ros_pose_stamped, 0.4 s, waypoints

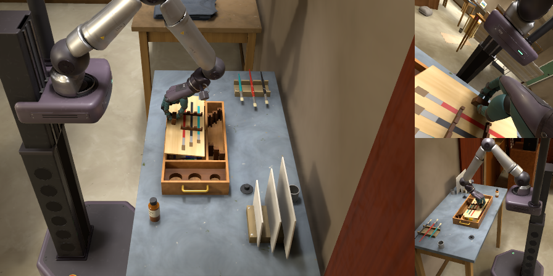R 371 41 124, -10 3 -99, -99 0 10, 10, tips 15 35 124, 24 60 126, 5 60 125, -10 42 56, -22 41 51. Base. Camera 446 -1165 1108, 3 74 -67, 100 -2 2
pose: {position: {x: 0.3715, y: 0.0411, z: 0.1243}, orientation: {x: 0.705, y: -0.707, z: -0.049, w: 0.025}}
gripper: {position: 0.0103}
thumb: {thumb_x: 0.0145, thumb_y: 0.0349, thumb_z: 0.1244}
index: {index_x: 0.0236, index_y: 0.0601, index_z: 0.1256}
middle: {middle_x: 0.0053, middle_y: 0.0603, middle_z: 0.1250}
ring: {ring_x: -0.0104, ring_y: 0.0424, ring_z: 0.0558}
little: {little_x: -0.0218, little_y: 0.0415, little_z: 0.0507}
base: {forward: 0.0000, left: 0.0000, turn_left: 0.000}

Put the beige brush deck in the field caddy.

pose: {position: {x: 0.3734, y: 0.0395, z: 0.1101}, orientation: {x: 0.705, y: -0.708, z: -0.039, w: 0.017}}
gripper: {position: 0.0000}
thumb: {thumb_x: 0.0178, thumb_y: 0.0605, thumb_z: 0.1137}
index: {index_x: 0.0216, index_y: 0.0460, index_z: 0.1206}
middle: {middle_x: 0.0051, middle_y: 0.0486, middle_z: 0.1200}
ring: {ring_x: -0.0106, ring_y: 0.0426, ring_z: 0.0556}
little: {little_x: -0.0211, little_y: 0.0407, little_z: 0.0515}
base: {forward: 0.0000, left: 0.0001, turn_left: 0.000}
